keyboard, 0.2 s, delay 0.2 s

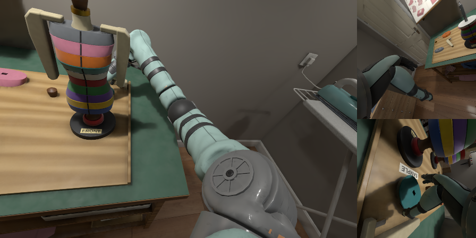R -175 408 524, -33 91 25, -52 4 -85, 81, tips 13 2 105, 22 113 90, 3 111 100. L -426 44 -245, -13 99 11, 76 17 -62, 74, tips 13 4 104, 18 -83 105, 4 -83 106. Base. Head -57 34. Camera 451, 19 68 71, 96 -27 0

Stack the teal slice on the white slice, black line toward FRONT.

R> f4 index 0 2 -2
